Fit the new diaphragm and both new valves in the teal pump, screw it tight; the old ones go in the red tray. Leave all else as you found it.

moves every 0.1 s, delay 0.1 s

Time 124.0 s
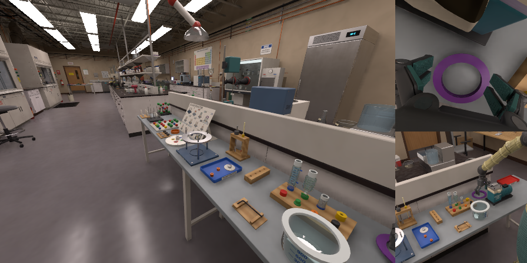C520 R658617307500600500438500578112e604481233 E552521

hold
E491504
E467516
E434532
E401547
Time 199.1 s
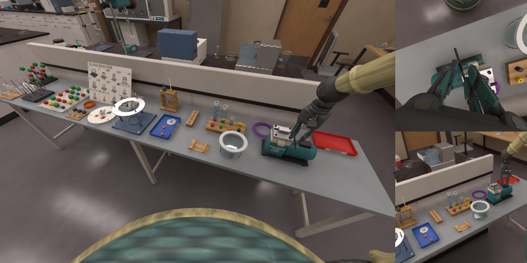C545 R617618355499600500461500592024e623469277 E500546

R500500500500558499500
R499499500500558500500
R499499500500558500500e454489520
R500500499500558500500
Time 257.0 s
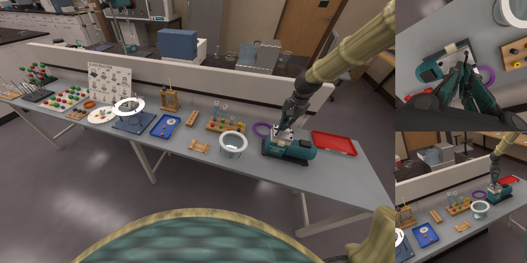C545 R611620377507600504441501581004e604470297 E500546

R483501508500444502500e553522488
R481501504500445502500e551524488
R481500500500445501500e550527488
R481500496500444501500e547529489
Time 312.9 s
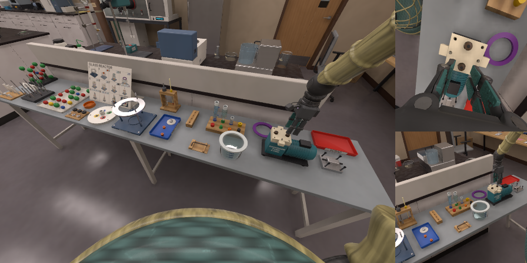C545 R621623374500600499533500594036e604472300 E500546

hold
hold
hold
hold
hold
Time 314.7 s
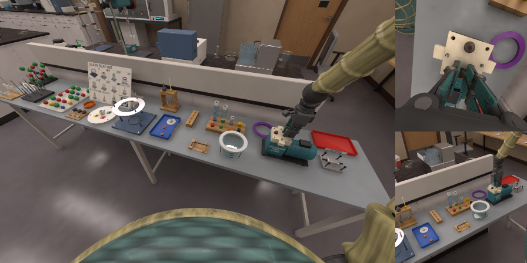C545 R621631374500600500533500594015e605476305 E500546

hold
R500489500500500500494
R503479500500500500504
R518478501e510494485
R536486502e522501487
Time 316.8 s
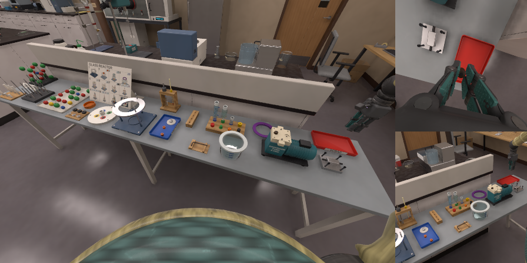C545 R711630381499600499532501595015e653511298 E500546

R524540502
R514541501
R506536501
R500528501
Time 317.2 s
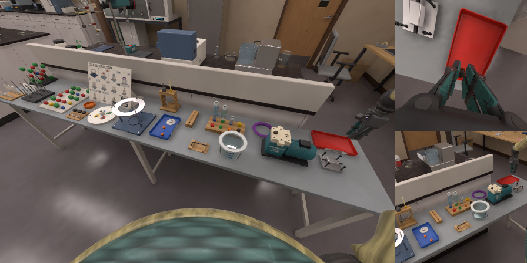C545 R719645381499600499532501595015e656522302 E500546

R496518500
R495510499
R495503499
hold
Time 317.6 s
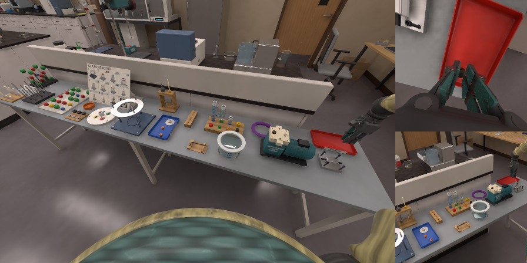C545 R717656381500600500532500595015e652526304 E500546

hold
hold
hold
R496499501e510519498
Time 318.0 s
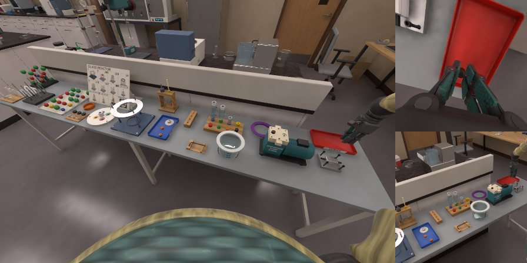C545 R715656381500600500532500595015e650525304 E500546

R495499501
hold
hold
hold
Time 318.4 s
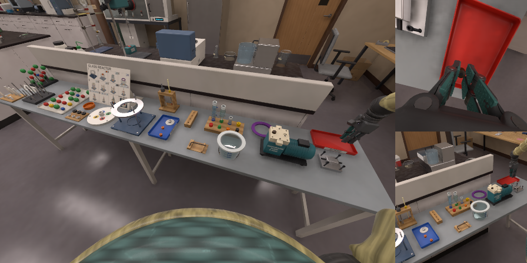C545 R716654382500600500532500595015e653525304 E500546

hold
R500511498
R499520496
R499523496
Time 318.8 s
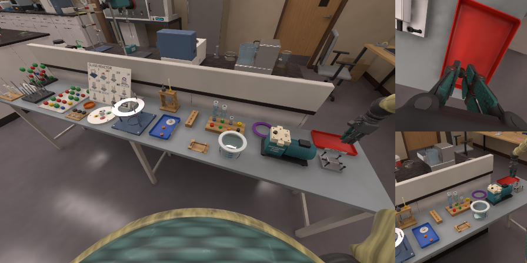C545 R718655382500600500532500595015e657527304 E500546

R500519497
R501516498
R500511499
R499504500
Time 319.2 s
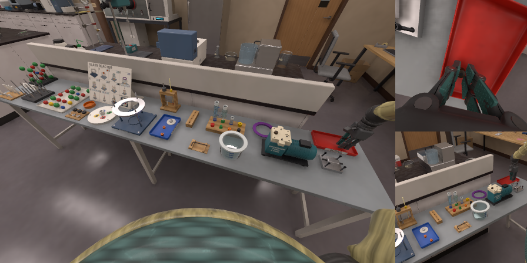C545 R719664380500600500532500595015e659533305 E500546

R498500500500500500515
hold
hold
hold
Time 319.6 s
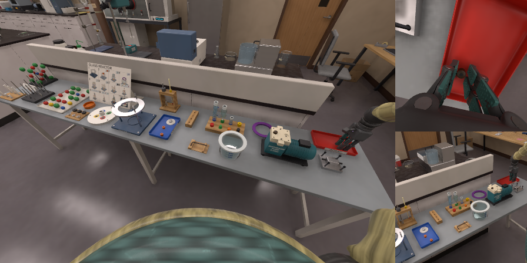C545 R718666380500600499532501595031e658533306 E500546

hold
hold
hold
R498499499
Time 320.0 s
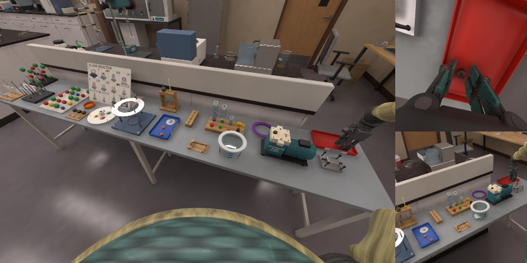C545 R717666380500600500532500595030e657533306 E500546

hold
R498493499500500500504
R499481500
R499467500
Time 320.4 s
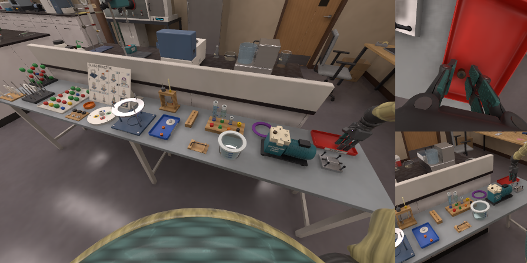C545 R717665380500600500532501595031e657532305 E500546

R498454500e498479487
R495446500e498476486
R491445499e495475487
R485446500e492475489
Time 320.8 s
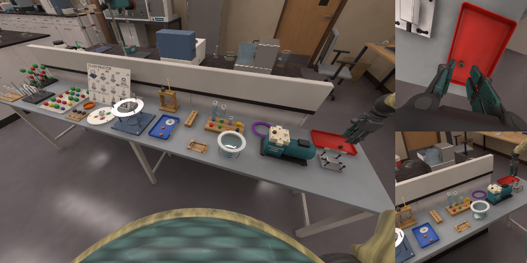C545 R715647380500600500532500595034e653520300 E500546

R476450500e489474489
R465457500e486473491
R456466498e484474493
R449476499e483477495
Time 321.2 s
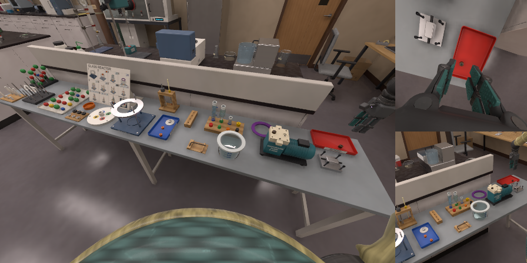C545 R703624380500600500532500595034e641499294 E500546

R446487499e483481498
R445495499500501500500e484484501
R446500498e483486502
R448502498e482487503
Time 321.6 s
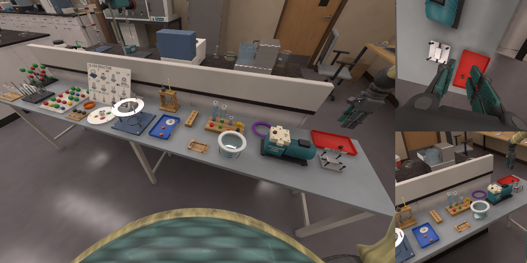C545 R685618379501600500532499595034e636489293 E500546

R451504498e480486504
R451505498e477484504
R446501498e474484504
R442497498e472484504
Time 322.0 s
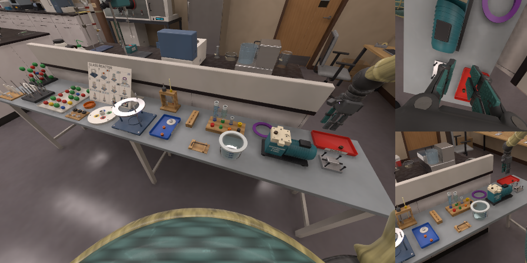C545 R661620378500600500533500595034e623480295 E500546

R442497497e472485504
R443498497e472487505
R446500498e472488505
R449502498
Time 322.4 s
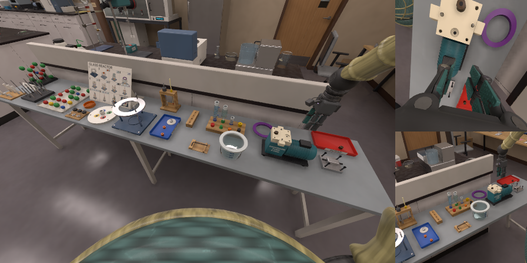C545 R641618377501600500533499595034e615475297 E500546

R450500498
R456502498
R468508498
R483514499
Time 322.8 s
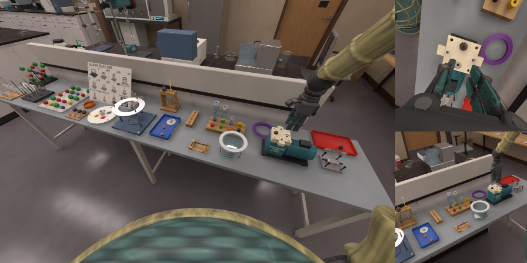C545 R619619376501600500533500595034e601470300 E500546

R494515500
R498509501e507506504
R499503500e507503500
Re503501500
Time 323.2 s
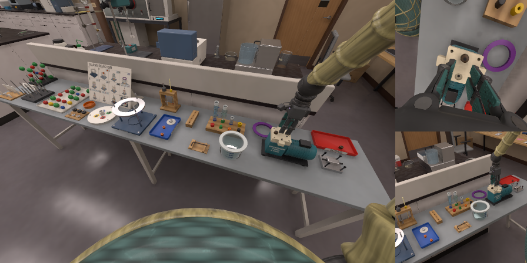C545 R614625376500600500533500595034e599472303 E500546

hold
hold
hold
hold
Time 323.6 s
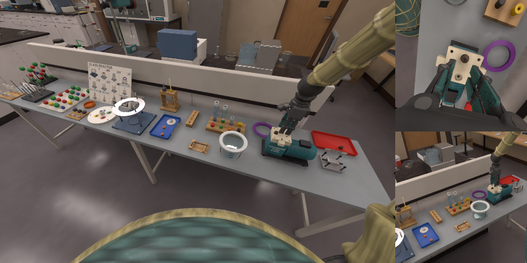C545 R614625376500600500533500595034e600473303 E500546

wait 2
R502500500
R503501499
hold
R500500500
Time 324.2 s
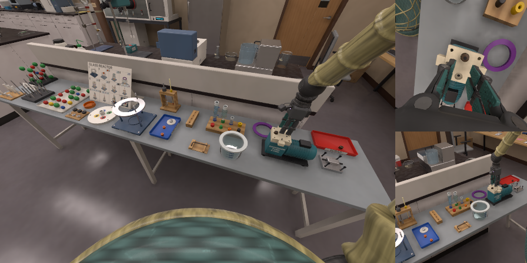C545 R615625376500600500533500595034e600473303 E500546

hold
hold
R491503503
R483506506
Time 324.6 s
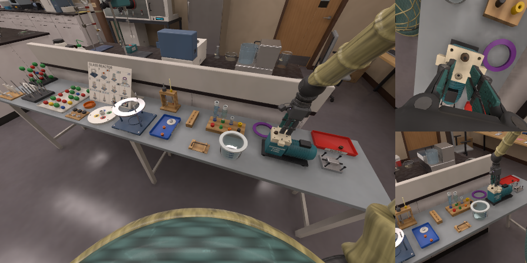C545 R615625376500600500533500595034e600473303 E500546

R482509507
R486510505
R493511502
R498510500
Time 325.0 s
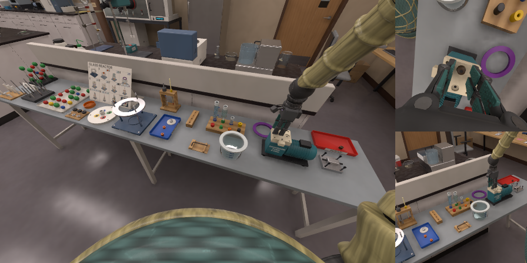C545 R608630379500600500533500595034e596475308 E500546

R499506500
hold
hold
R500499500500500500476
